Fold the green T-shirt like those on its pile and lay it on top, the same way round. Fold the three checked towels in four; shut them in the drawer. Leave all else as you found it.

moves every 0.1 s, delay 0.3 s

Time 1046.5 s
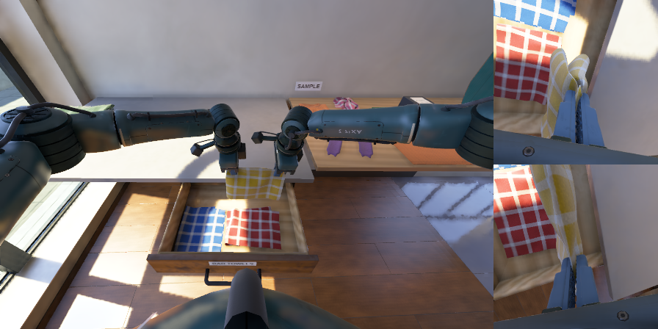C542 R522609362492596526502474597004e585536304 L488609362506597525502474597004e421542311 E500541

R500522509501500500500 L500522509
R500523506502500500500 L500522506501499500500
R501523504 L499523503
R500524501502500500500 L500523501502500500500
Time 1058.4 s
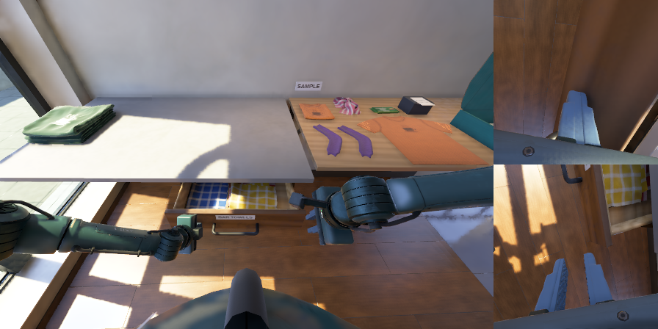C542 R538610316492592537501463593021e613535282 L456658346514572568501431572000e394571291 E500541

L499499525505499500500
L499499525505500500500e510503506
L498499525505500500500e511502507
L498499525505499501500
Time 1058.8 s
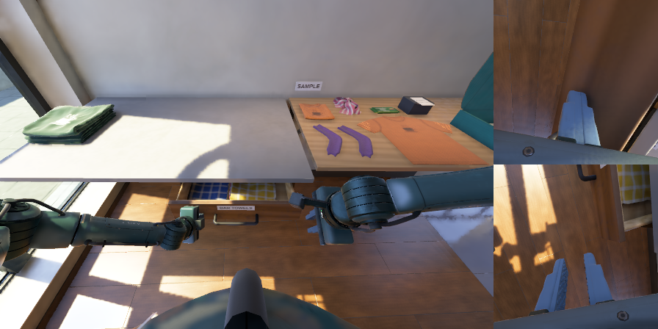C542 R538610316492592537501463593021e613535282 L456658357514567573501426568000e397573293 E500541

L498499525505499501500
L498500525505500500500
L498500523504500500500
L498500519504499500500
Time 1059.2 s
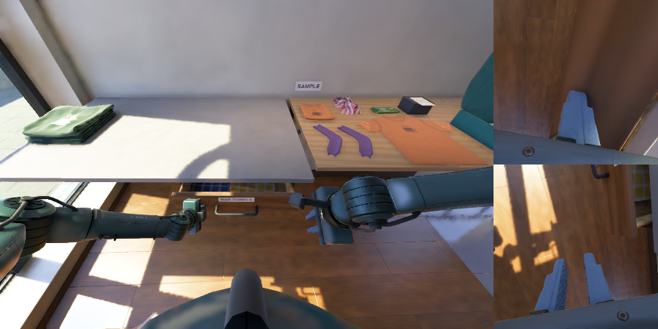C542 R538610316492592537501463593021e613535282 L456659367514562577501422563000e402574295 E500541

L498500514503499501500
L498500510
L498500506501500500500
hold
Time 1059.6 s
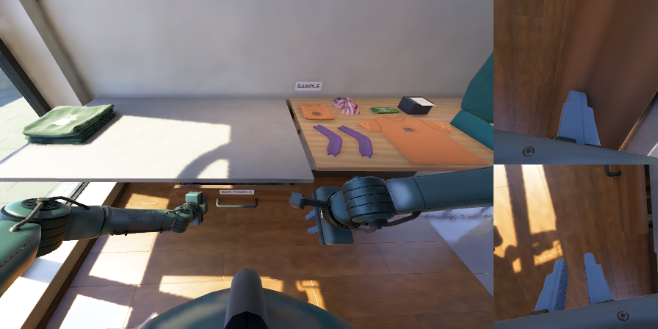C542 R538610316492592537501463593021e613535282 L456659375514558580501419559000e405576296 E500541

hold
L498500502
L498500503
L498500504
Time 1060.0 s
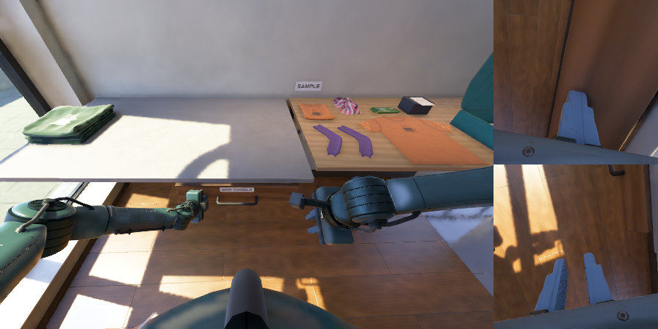C542 R538610316492592537501463593021e613535282 L456659377515557581501418557000e406577296 E500541

L498500504
L498500504
L498500504
L498500505
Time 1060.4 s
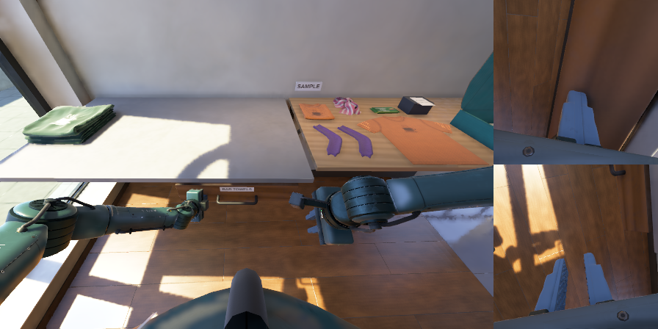C542 R538610316492592537501463593021e613535282 L456659378515557581501418557000e406577296 E500541

L498500505
L498500505
L498500504
L498500504
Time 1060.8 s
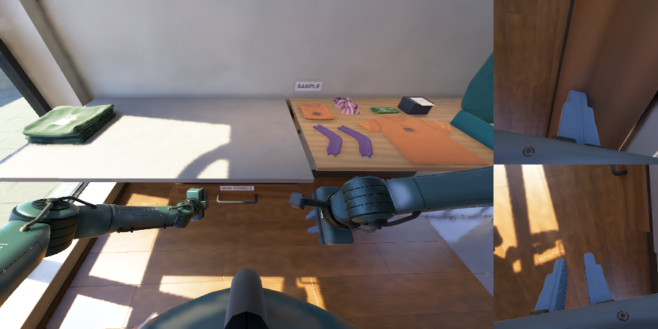C542 R538610316492592537501463593021e613535282 L456659379515557581501418557000e407577297 E500541

L498500504
L497500505
L497500505
L497500505
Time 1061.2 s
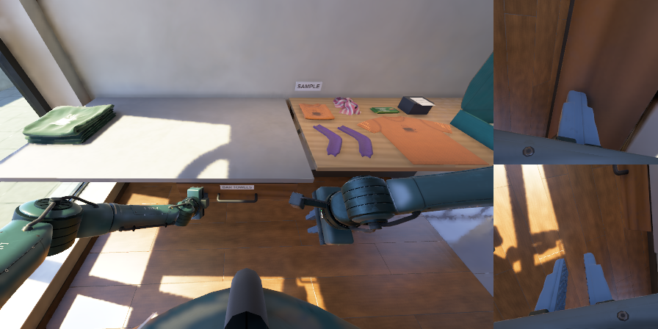C542 R538610316492592537501463593021e613535282 L456659381515557581501418557000e408577297 E500541

L497500505
L497500505
L497500505
L497500504
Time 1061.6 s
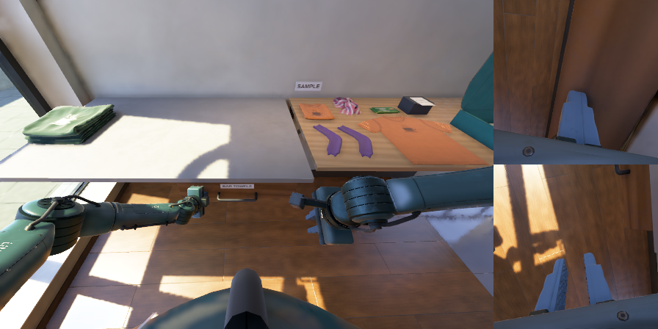C542 R538610316492592537501463593021e613535282 L456659382515557581501418557000e409577297 E500541

L497500505
L497500507
L499500500500500500500
L498500500500499500500
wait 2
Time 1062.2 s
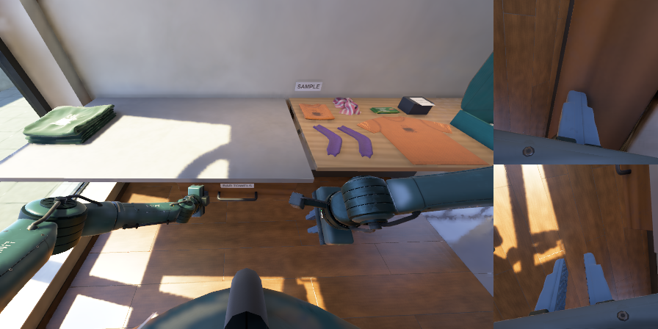C542 R538610316492592537501463593021e613535282 L457659383515557581501418558000e410577298 E500541

hold
hold
R500500500500500500506 L497498494500499501510
R500500500500500500517 L496496486499499501519
L497494477497500500500
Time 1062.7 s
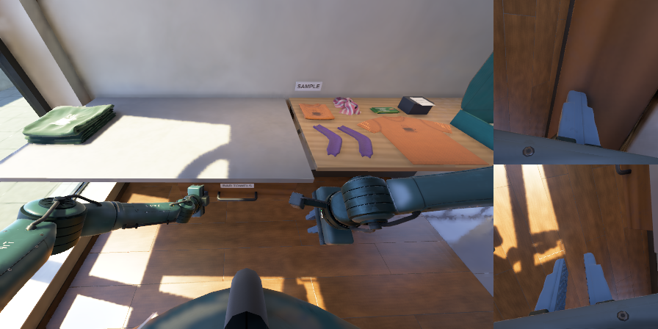C542 R538610316492592537501463593021e613535282 L456659383514557581501418558000e409577297 E500541

R500500500500500500515 L498492471496500500519
L498490469496500500500
R500500500500500500507 L498489470495500500512
L498488472495500500500e483484496
